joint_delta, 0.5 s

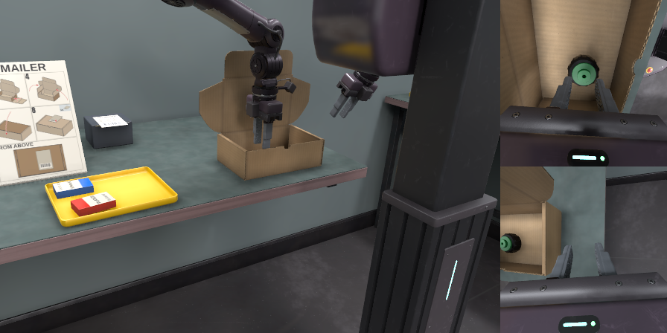R joints 61 80 -90 128 -40 -26 118, 413 -235 133, 41 22 -89, 11 -98 -19, 34. L joints 83 15 -112 93 -67 -8 77, 420 27 75, 0 0 -100, -100 0 0, 36. Torso joints 794. Base. Camera -514 631 447, 79 -48 -37, -50 -86 4

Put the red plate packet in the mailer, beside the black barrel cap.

R500500500500499500500500 L551700517659462501526535 B500500500
